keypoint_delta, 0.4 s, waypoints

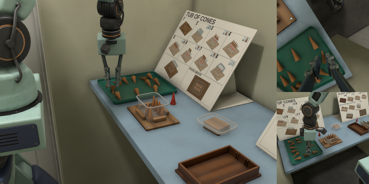R -95 423 1012, -1 99 14, -100 0 -9, 18. Camera 476, 0 42 91, 100 0 0

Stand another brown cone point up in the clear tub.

R500524498501501500501501500
